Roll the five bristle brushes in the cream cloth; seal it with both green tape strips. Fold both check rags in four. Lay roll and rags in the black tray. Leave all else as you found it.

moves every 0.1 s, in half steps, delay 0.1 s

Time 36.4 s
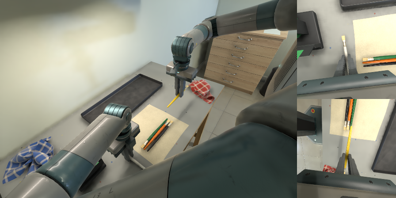C542 R535623391507599508422500562012e583560452 L473648320500600500560501580011e456554241

hold
L503498499502500501497
hold
hold
hold
L502486501500498500500
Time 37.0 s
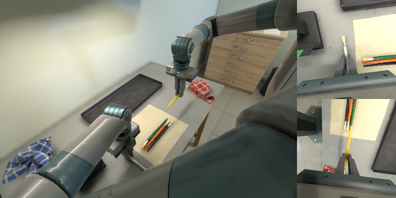C542 R535623391507599508422500562012e583560452 L473648320499600501560500580011e457554240

L504474502500496500500
L508450506500490500500
L518436510500480500500
L525434517498470499500
L531446520498462499500
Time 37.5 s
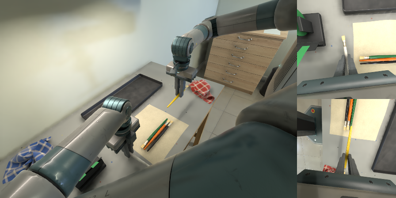C542 R535623391507599508422500562012e583560452 L475640321499600501553500585011e456552240

L534458523500458500500
L534470523500456500500
L534478523500456500500
L535484524500456500500
L534488523500456500500
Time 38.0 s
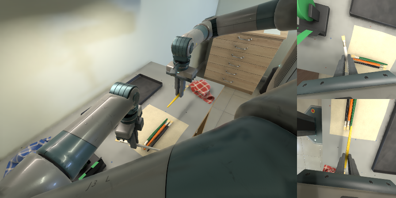C542 R535623391507599508422500562012e583560452 L481632326500600500524500597011e455552246

L534490523500456500500
L534494523500456500500
L534496523500456500500e500516539
L534498523500456500500
L534498523500456500500
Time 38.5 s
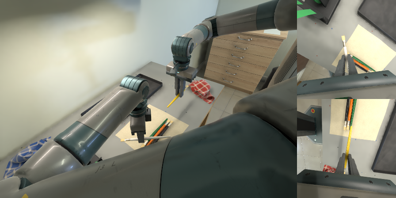C542 R535623391507599508422500562012e583560452 L488631331500600500490500600011e455556253

L535500524500456500500
L534500523500456500500
L534504523500456500500
L534506521500456500500
L534510521500456500500
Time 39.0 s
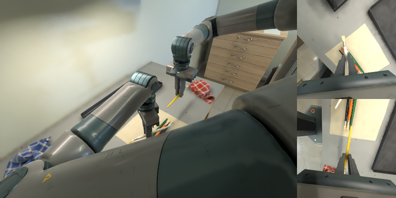C542 R535623391507599508422500562012e583560452 L495631336500600500458500591011e456561261

L534512523500458500500
L534520523500458500500
L534526523502458501500
L531538520502460501500
L525548517502466501500
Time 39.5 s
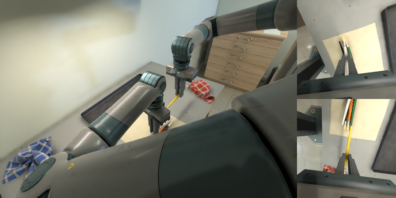C542 R535623391507599508422500562012e583560452 L502636342500600500431500573011e459569268

L517548512500476500500
L510538507
L504522502
hold
hold
